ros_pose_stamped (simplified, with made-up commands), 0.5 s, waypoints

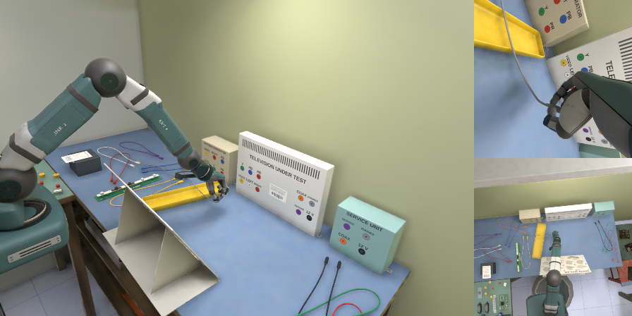R 650 -140 80, 9 -37 -93, 97 24 0, 0, tips 17 36 106, 19 56 109, 7 44 65. Base. Camera -24 -836 720, 66 62 -43, 70 -71 5
pose: {position: {x: 0.6504, y: -0.1396, z: 0.0803}, orientation: {x: 0.605, y: 0.773, z: -0.119, w: 0.151}}
gripper: {position: 0.0000}
thumb: {thumb_x: 0.0169, thumb_y: 0.0361, thumb_z: 0.1058}
index: {index_x: 0.0188, index_y: 0.0562, index_z: 0.1087}
middle: {middle_x: 0.0065, middle_y: 0.0441, middle_z: 0.0651}
base: {forward: 0.0000, left: 0.0000, turn_left: 0.000}

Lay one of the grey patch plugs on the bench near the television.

pose: {position: {x: 0.6330, y: -0.1829, z: 0.0352}, orientation: {x: 0.616, y: 0.759, z: -0.133, w: 0.165}}
thumb: {thumb_x: 0.0175, thumb_y: 0.0392, thumb_z: 0.1046}
index: {index_x: 0.0195, index_y: 0.0520, index_z: 0.1064}
middle: {middle_x: 0.0065, middle_y: 0.0441, middle_z: 0.0652}
base: {forward: 0.0002, left: 0.0000, turn_left: 0.000}
